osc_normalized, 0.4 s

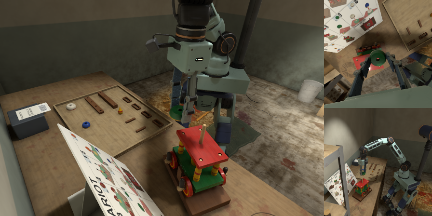R 525 -153 259, 1 -1 -100, -86 -51 -1, 57. Base. Camera 935 -157 535, -82 -9 -56, -14 99 4

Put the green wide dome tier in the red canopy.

[0.154, 0.367, 0.077, -0.001, 0.003, -0.060, 0.33, 0.000, 0.000, 0.000]
